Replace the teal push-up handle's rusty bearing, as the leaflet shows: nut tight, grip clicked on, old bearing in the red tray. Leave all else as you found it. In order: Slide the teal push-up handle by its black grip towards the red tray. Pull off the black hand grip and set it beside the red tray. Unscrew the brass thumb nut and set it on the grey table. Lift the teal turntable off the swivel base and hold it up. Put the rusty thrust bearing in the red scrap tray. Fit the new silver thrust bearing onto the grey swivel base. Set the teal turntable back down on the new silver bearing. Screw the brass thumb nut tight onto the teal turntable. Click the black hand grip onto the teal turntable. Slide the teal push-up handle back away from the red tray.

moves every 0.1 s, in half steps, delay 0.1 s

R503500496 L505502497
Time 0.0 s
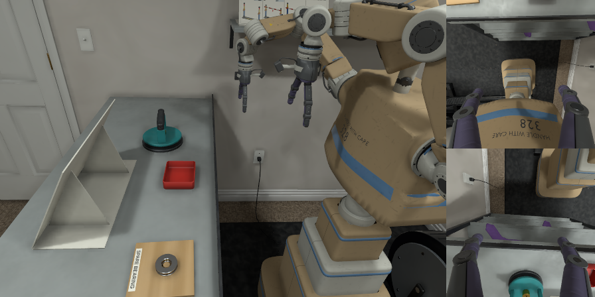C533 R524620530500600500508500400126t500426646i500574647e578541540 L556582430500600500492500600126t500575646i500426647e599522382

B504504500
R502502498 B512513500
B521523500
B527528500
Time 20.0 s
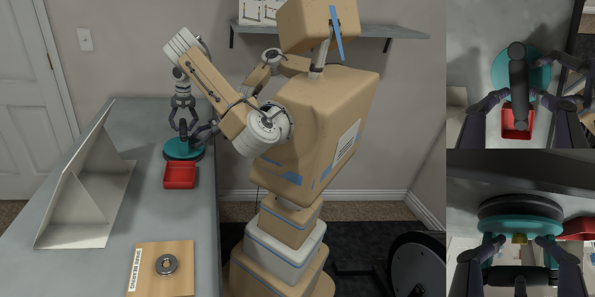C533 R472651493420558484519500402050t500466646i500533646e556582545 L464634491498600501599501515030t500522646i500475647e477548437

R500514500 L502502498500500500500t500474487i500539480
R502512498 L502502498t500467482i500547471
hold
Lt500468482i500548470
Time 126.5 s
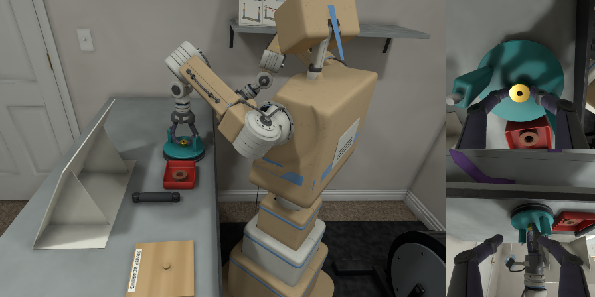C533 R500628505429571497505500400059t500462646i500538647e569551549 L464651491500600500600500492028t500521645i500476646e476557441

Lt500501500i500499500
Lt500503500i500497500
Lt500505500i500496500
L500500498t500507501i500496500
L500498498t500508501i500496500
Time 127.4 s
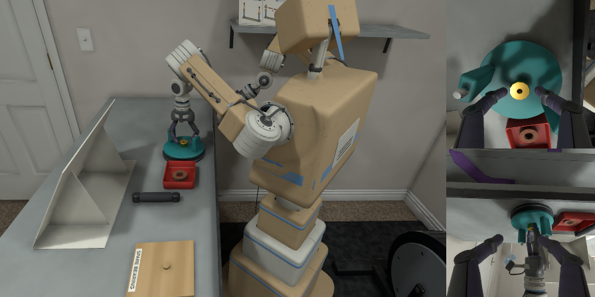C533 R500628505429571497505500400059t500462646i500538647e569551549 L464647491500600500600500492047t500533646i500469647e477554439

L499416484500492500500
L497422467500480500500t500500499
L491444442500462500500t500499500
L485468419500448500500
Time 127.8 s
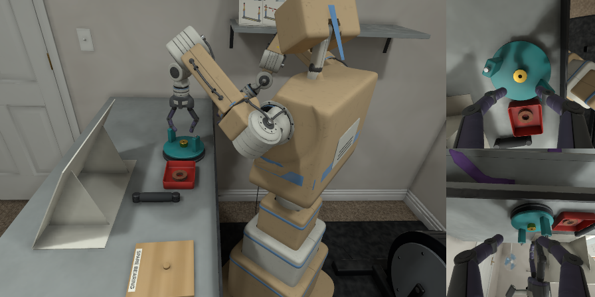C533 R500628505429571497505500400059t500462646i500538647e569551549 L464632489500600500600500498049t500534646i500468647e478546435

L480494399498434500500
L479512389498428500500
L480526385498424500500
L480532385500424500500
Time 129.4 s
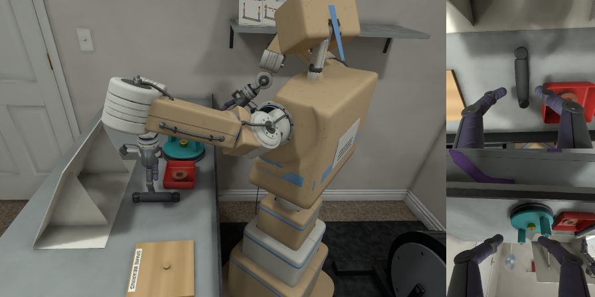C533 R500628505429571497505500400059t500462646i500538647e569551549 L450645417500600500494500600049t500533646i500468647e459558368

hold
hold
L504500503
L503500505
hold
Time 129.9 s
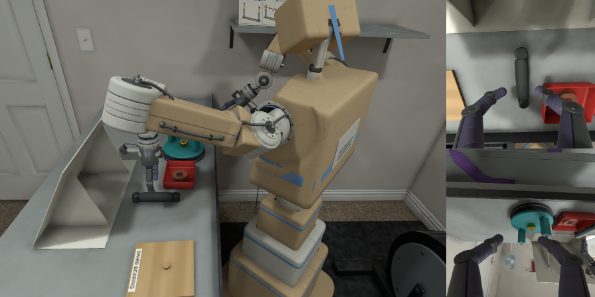C533 R500628505429571497505500400059t500462646i500538647e569551549 L450645417500600500494500600049t500533646i500468647e459557368

hold
hold
L502508500
L504516503500498500500
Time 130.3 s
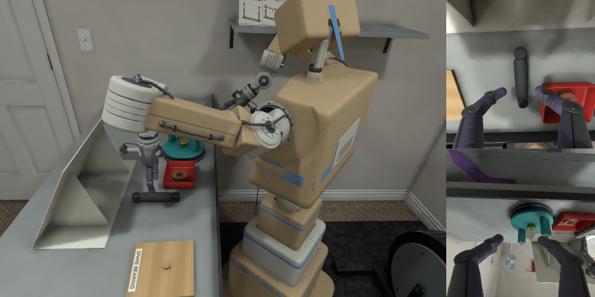C533 R500628505429571497505500400059t500462646i500538647e569551549 L450645418500600500494500600049t500533646i500468647e459557369

L503528505
L503538505500498500500
L502544502e489526508
L504546503t500494500i500506500e489528506
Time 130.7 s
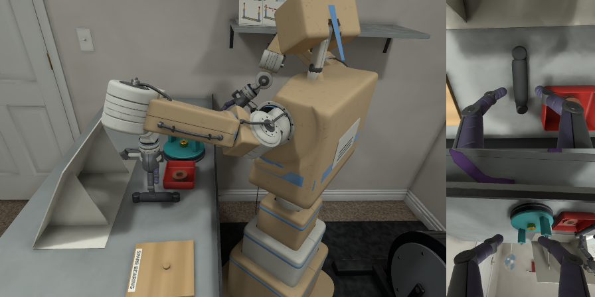C533 R500628505429571497505500400059t500462646i500538647e569551549 L450652419500600500493500600049t500533646i500468647e457561371

L504540501t500488500i500512500e491524503
L502528500t500488500i500512500e494518501
L502516500t500495499i500507499e498506502
Lt500486495i500522492e500498500
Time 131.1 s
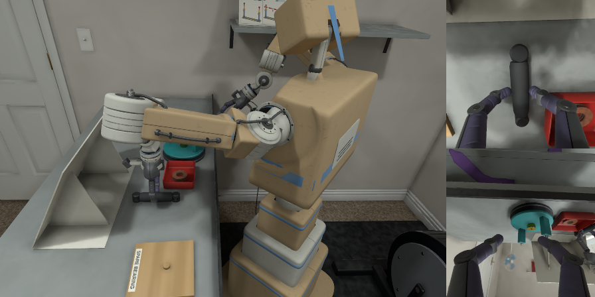C533 R500628505429571497505500400059t500462646i500538647e569551549 L450658419500600500493500600029t500522646i500477647e455566371

Lt500476489i500536482
Lt500469484i500544473
Lt500469483i500544472
Lt500468483i500545472
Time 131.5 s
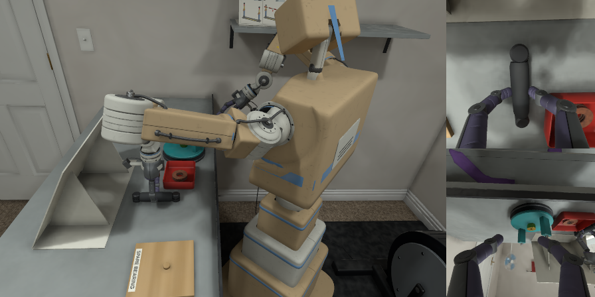C533 R500628505429571497505500400059t500462646i500538647e569551549 L450658419500600500493500600024t500520645i500479645e455566371

Li500546471
Lt500468483
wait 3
L502498500
L504490501
L504476503
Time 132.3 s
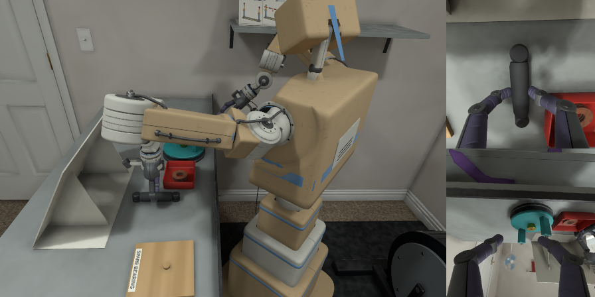C533 R500628505429571497505500400059t500462646i500538647e569551549 L450657419500600500493500600024t500520645i500479645e455566371

L505460507
L507446521500506500500
L508440540500512500500
L510440562500518500500
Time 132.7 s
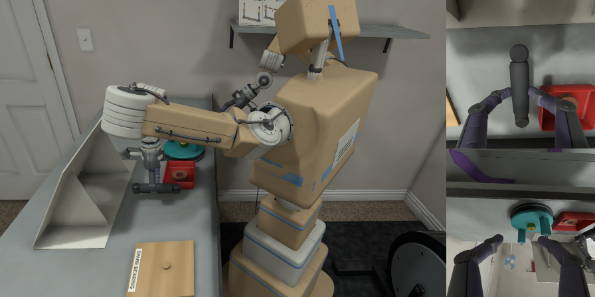C533 R500628505429571497505500400059t500462646i500538647e569551549 L450647423500600500497500600024t500520645i500479645e456561373

L513446583500522500500
L516452600500526500500e511448597
L519460608500528500500e516454604
L519462610500530500500e522462605
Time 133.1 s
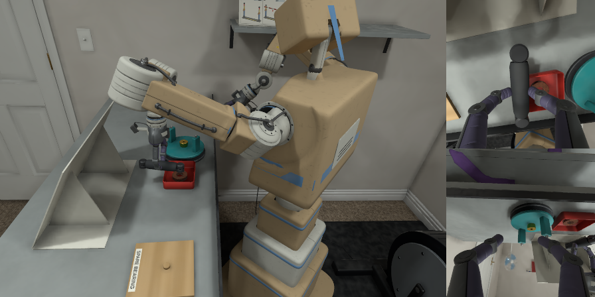C533 R500628505429571497505500400059t500462646i500538647e569551549 L452637440500600500512500599024t500520645i500479645e457554386

L517464608502530500500e530468604
L519464610502532500500
L519464610502532500500
L518468604502528500500
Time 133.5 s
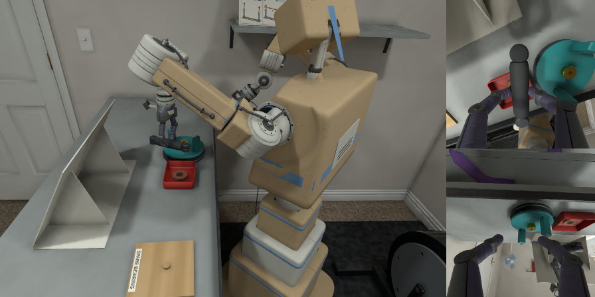C533 R500628505429571497505500400059t500462646i500538647e569551549 L456629465501600500536500593024t500520645i500479645e464547413

L517472596502526500500
L512482575502520502500
L509488554502516502500
L506494527
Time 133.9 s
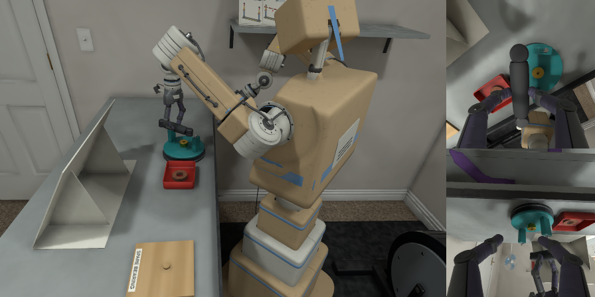C533 R500628505429571497505500400059t500462646i500538647e569551549 L459624482500600500550500586024t500520645i500479645e474546429

L503498507
hold
hold
hold
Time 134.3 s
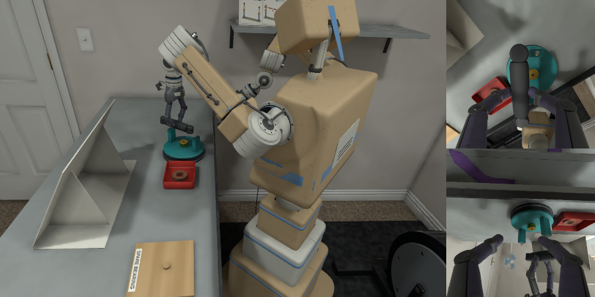C533 R500628505429571497505500400059t500462646i500538647e569551549 L459624484500600500551500586024t500520645i500479645e475546430

hold
L503504494
L501504492
hold
hold
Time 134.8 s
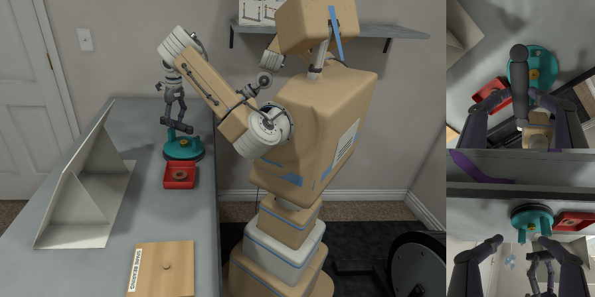C533 R500628505429571497505500400059t500462646i500538647e569551549 L458624483500600500551500586024t500520645i500479645e474546430

hold
L508504501500502498500
L511506508503502496500
L515510519507502495500
L518512525509504495500
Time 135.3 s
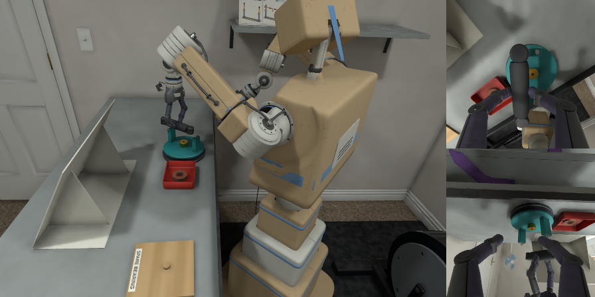C533 R500628505429571497505500400059t500462646i500538647e569551549 L459624484501600501552499586024t500520645i500479645e474547430

L520516528509504493500
L518520525509504493500
L514524516
L509524508
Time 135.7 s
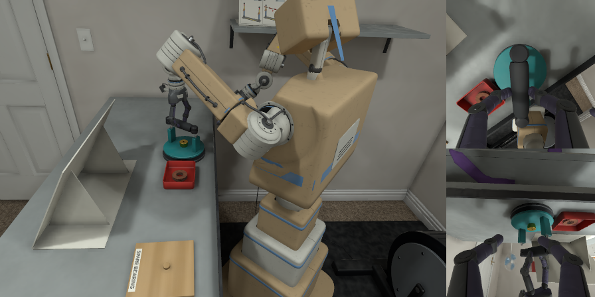C533 R500628505429571497505500400059t500462646i500538647e569551549 L463627490506600507554491584024t500520645i500479645e473550431

L506522501502500498500
L504520499
L503514496
L503510496
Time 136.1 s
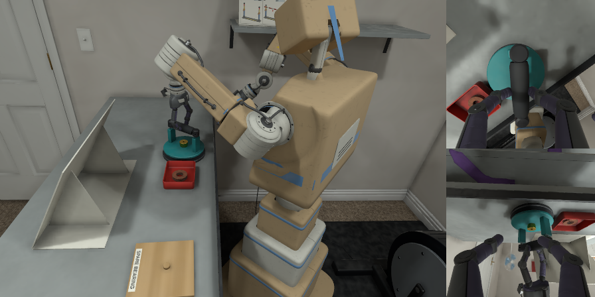C533 R500628505429571497505500400059t500462646i500538647e569551549 L464632492507599508554489583024t500520645i500479645e471553432

hold
hold
hold
L502506498
L502510498
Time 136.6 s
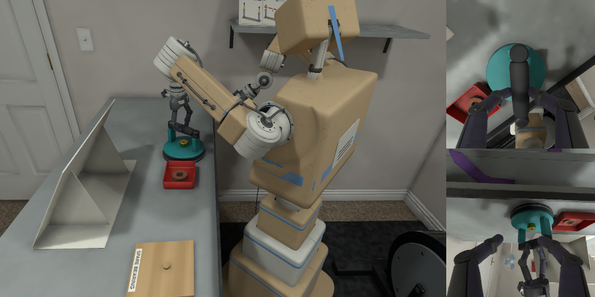C533 R500628505429571497505500400059t500462646i500538647e569551549 L464633492507599509554489583024t500520645i500479645e471553432

L503514496
L503520496t500469484i500547470
L503526496
L503530496t500468483i500547471
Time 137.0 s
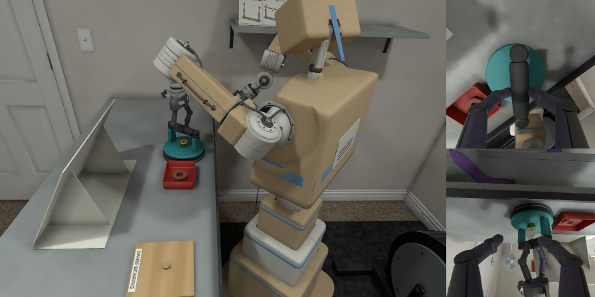C533 R500628505429571497505500400059t500462646i500538647e569551549 L464633492507599509554488583024t500520644i500479645e470553431

L503534496
L503536496
hold
hold
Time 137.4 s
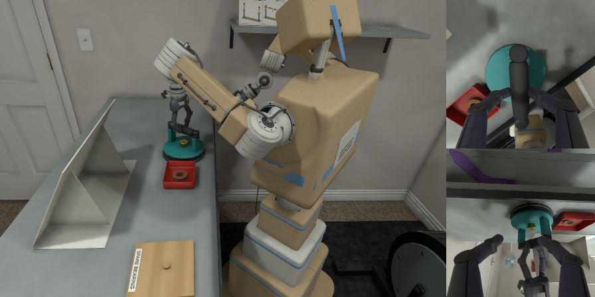C533 R500628505429571497505500400059t500462646i500538647e569552549 L464634492507599510554488583024t500519644i500478645e470554432

L503528496
L503522496
L503512496
L503502496
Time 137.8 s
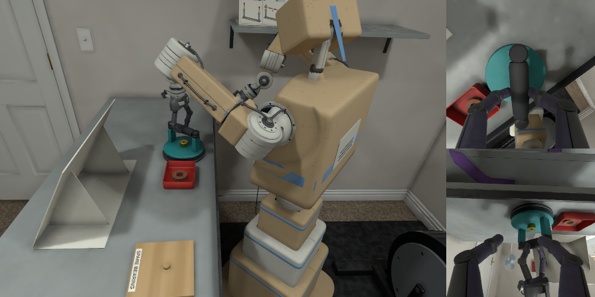C533 R500628505429571497505500400059t500462646i500538647e569552549 L464634492507599509554488583024t500519644i500478645e471554432

L503498496
L503494496
hold
hold
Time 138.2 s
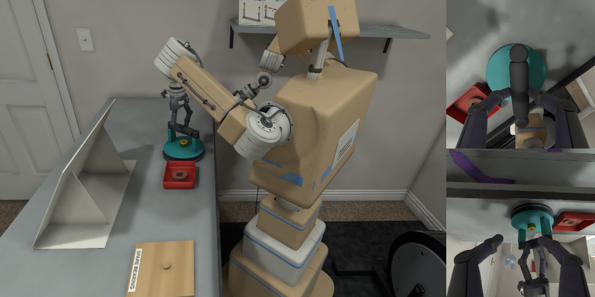C533 R500628505429571497505500400059t500462646i500538647e569551549 L464633492507599508554489583024t500519644i500479646e471553432

hold
Lt500476489i500538480
L503496496t500491497i500514495
Lt500501500i500499500
Lt500503500i500497500
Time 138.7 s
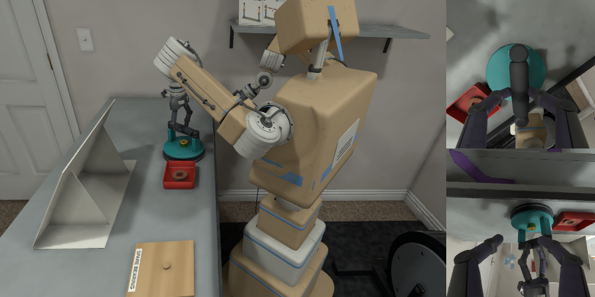C533 R500628505429571497505500400059t500462646i500538647e569551549 L464633492507599509554489583025t500520644i500478646e471553432

Lt500505500i500496500
L503502496500500502500t500510501i500492500
L504506499499500508500
L506510499497500518500t500506501
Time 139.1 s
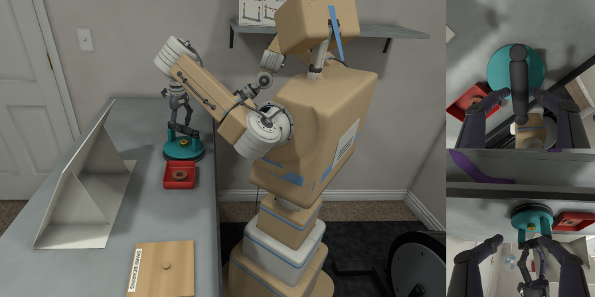C533 R500628505429571497505500400059t500462646i500538647e569551549 L464632491506599509554489583039t500528645i500472646e471552432

L508512499495500532500
L511512498495502544500t500495500i500506500
L511512498494502548500t500489500i500512500
L509512497495500546500
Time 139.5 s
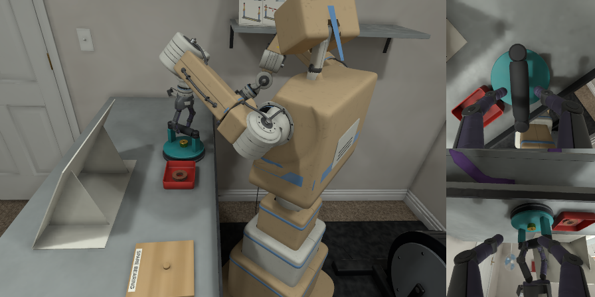C533 R500628505429571497505500400059t500462646i500538647e569551549 L464634492487599506555502583044t500530646i500470646e475550435

L504508499496500528500t500492498i500513497
Lt500482492i500529487
L500504498500500502500t500471485i500545473
Lt500469483i500547470
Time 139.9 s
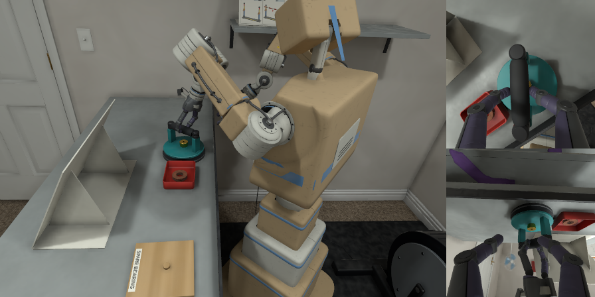C533 R500628505429571497505500400059t500462646i500538647e569551549 L465635492466594503554516583027t500521645i500477646e482549440

Lt500468483i500548470
hold
Lt500469484
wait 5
L500500498
hold
hold
L500500500
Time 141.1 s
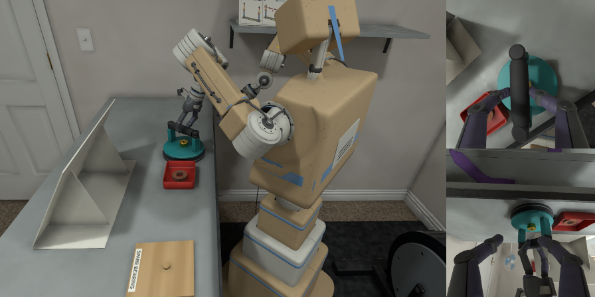C533 R500628505429571497505500400059t500462646i500538647e569551549 L465635492466594503554517583026t500520644i500478646e482549440

L495500503500504500500
L486500510500510500500
L475502518500520500500
L459502530502532500500
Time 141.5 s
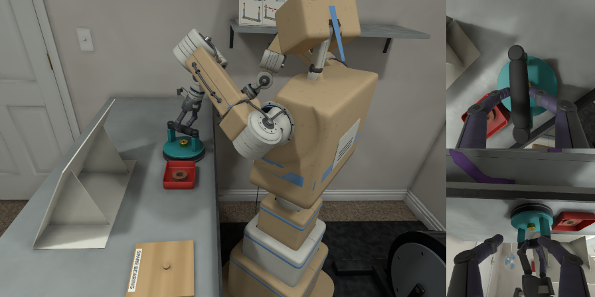C533 R500628505429571497505500400059t500462646i500538647e569551549 L464635493467594504557517580026t500520644i500477646e482550441

L447502538502542500500
L444502544502546500500
L446500546504546501500
L446500548504548501500
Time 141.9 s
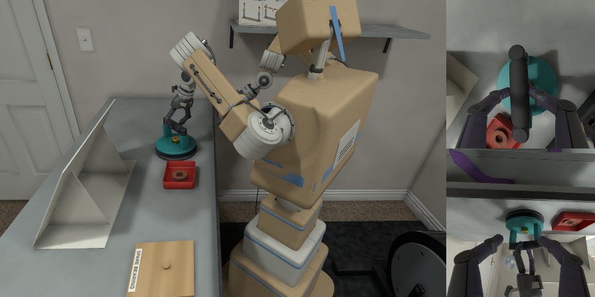C533 R500628505429571497505500400059t500462646i500538647e569551549 L454635499470594513578517561026t500520644i500477646e480551440

L446500546504548503500e488520502
L447500542502548502500
L449500538502546500500
L456500533504540503500
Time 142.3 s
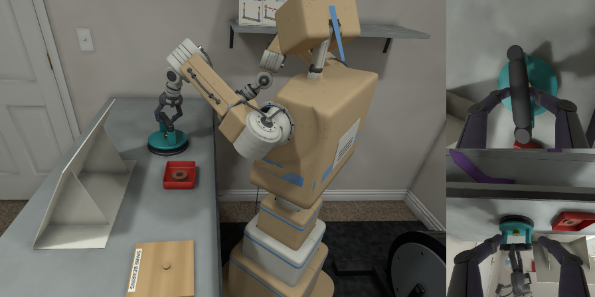C533 R500628505429571497505500400059t500462646i500538647e569551549 L443635508476594522593516533026t500520645i500478646e477556440

L467500527502532502500
L483500518502520502500
hold
L499500504502506500500
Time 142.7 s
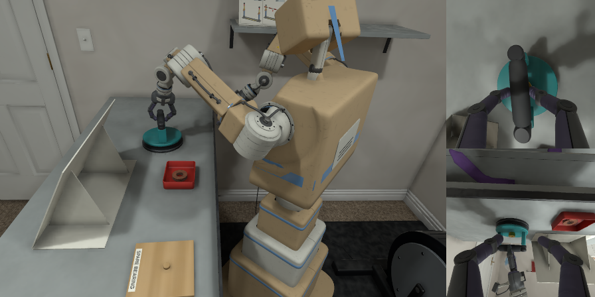C533 R500628505429571497505500400059t500462646i500538647e569551549 L438635512480594526597516517026t500520644i500478646e477560443

hold
hold
L501500504502502502500
hold
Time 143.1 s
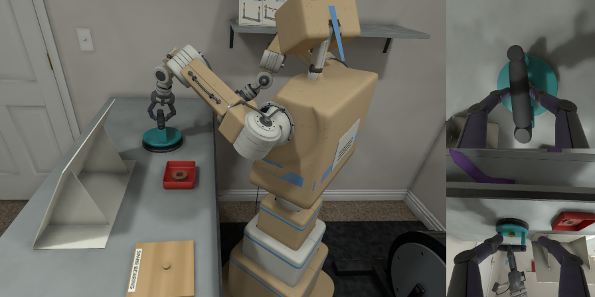C533 R500628505429571497505500400059t500462646i500538647e569551549 L438635512481594527598516516026t500520645i500478646e477560443

hold
Lt500475489i500538480
Lt500491497i500514496
L501498504t500501500i500499500
Lt500503500i500497500
L502500502t500504500i500495500
Lt500502500i500498500
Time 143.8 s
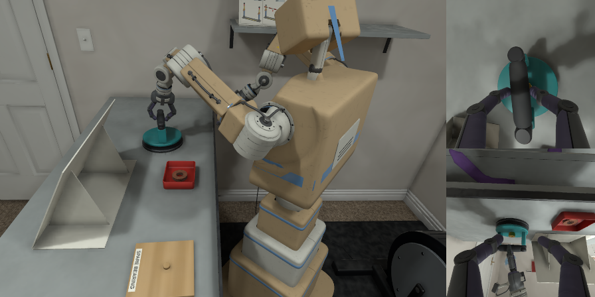C533 R500628505429571497505500400059t500462646i500538647e569551549 L437635513480594528598516515032t500524645i500475646e477560443

L505494493t500508500i500492500
L508486491t500520501i500481501
L510472485t500526501i500475501
L514458478i500480500
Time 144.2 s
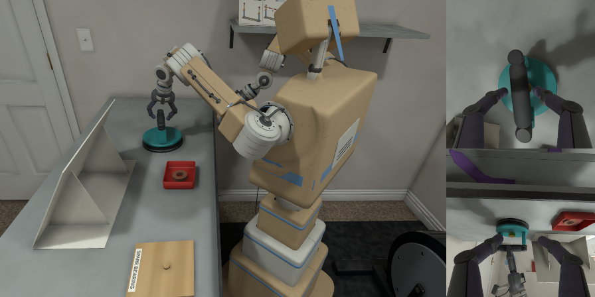C533 R500628505429571497505500400059t500462646i500538647e569551549 L438633513480594528598517515050t500534646i500467646e477558442

L521440469t500510500
L529428460
L534426455
L534426451
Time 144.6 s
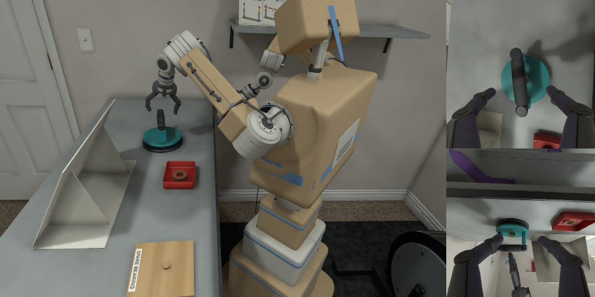C533 R500628505429571497505500400059t500462646i500538647e569551549 L442621508480594528597517515088t500553646i500448647e477548435

L529440456
L522458467
L513480480
hold
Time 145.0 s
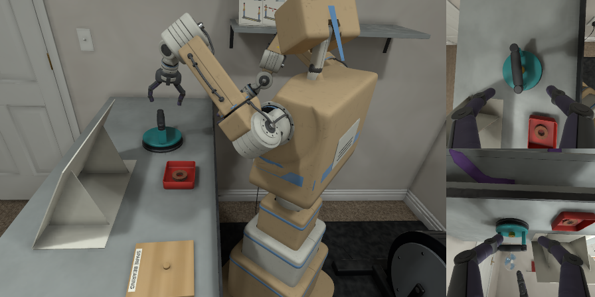C533 R500628505429571497505500400059t500462646i500538647e569551549 L447608499480594528597517515089t500553646i500447647e478538425

L502502498
hold
hold
hold
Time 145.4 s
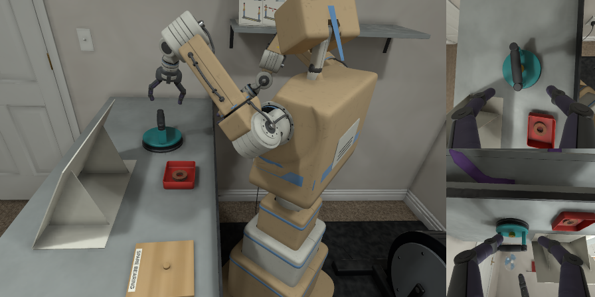C533 R500628505429571497505500400059t500462646i500538647e569551549 L448607499480594528598516515089t500553646i500447647e479537425

hold
hold
hold
hold
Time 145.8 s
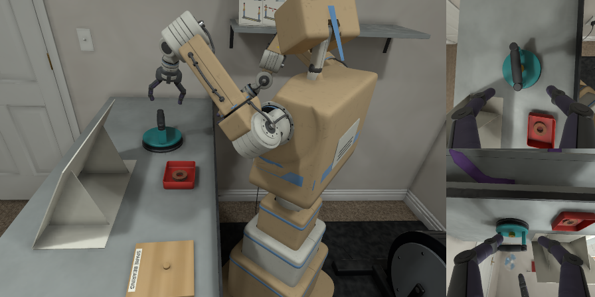C533 R500628505429571497505500400059t500462646i500538647e569551549 L448607499480594528598516515089t500553646i500447647e479537425

hold
hold
hold
hold
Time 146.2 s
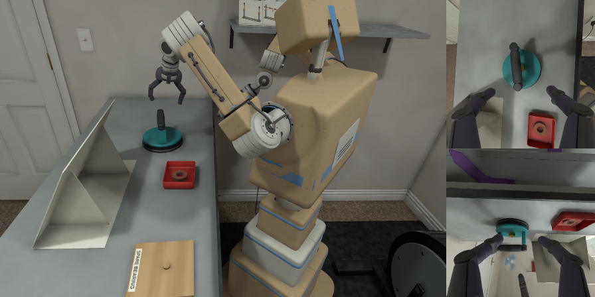C533 R500628505429571497505500400059t500462646i500538647e569551549 L448607499480594528598516515089t500553646i500447647e479537425

done
